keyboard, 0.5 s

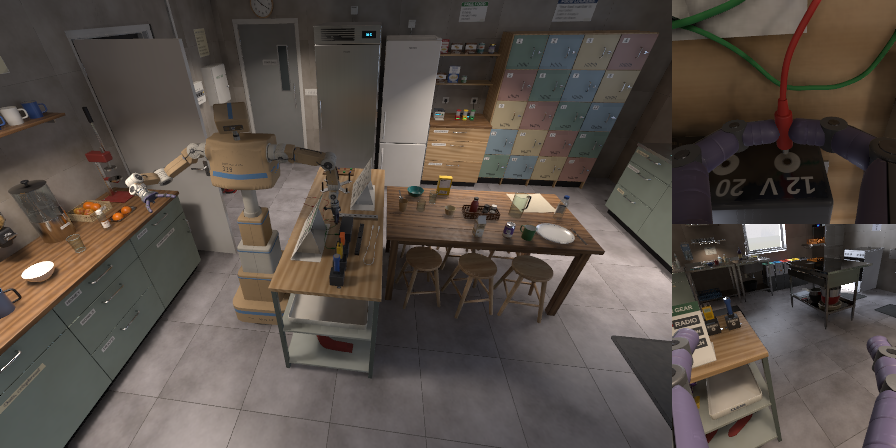R -984 884 1473, 84 7 -54, -54 13 -83, 126, tips 0 -74 146, 0 74 147. L -13 1292 1844, 10 100 -2, 15 0 99, 5, tips 0 11 128, 0 -10 129. Base. Camera 1324, -1 58 82, 100 2 0

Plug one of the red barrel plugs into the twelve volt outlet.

L> a1 w1 x5
